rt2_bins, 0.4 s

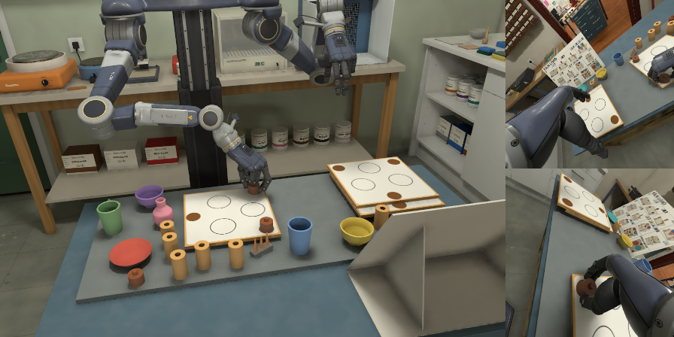R 398 116 50, 0 0 -100, 51 86 0, 31, tips 14 22 124, 24 68 126, 6 69 125, -10 42 56, -22 42 51. L 300 381 300, 0 0 -100, -100 0 0, 96, tips 15 12 123, 23 -106 124, 6 -106 125, -10 -40 66, -21 -39 60. Base. Camera 1370 -43 649, -86 14 -48, 18 98 -3

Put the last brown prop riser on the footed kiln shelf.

0 130 126 143 128 128 125 127 129 122 128 128 135 128 128 134 128 128 127 133 128 126 132 128 128 128 128 128 128 0 128 128 128 128 128 128 128 128 128 128 128 128 128 128 128 128 128 128
